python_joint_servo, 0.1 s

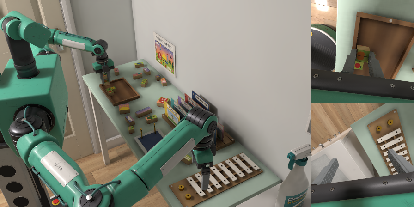R joints 90 60 -78 94 -89 102 -146, 601 -399 220, 0 0 -100, 0 100 0, 110. L joints 80 111 -94 130 84 -77 -52, 300 530 76, 0 0 -100, 95 32 0, 26. Torso joints 566. Base. Camera 393 -1112 1004, 9 82 -57, 99 -15 -6
right.servo_j([1.570, 1.043, -1.354, 1.638, -1.556, 1.787, -2.546])
right.gripper.move(0.110)
left.servo_j([1.397, 1.929, -1.638, 2.261, 1.465, -1.350, -0.904])
left.gripper.move(0.026)
torso.move(0.566)
base.move(0.000, 0.000, 0.000)

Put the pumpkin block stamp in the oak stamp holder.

left.servo_j([1.395, 1.928, -1.639, 2.264, 1.460, -1.348, -0.898])
left.gripper.move(0.016)
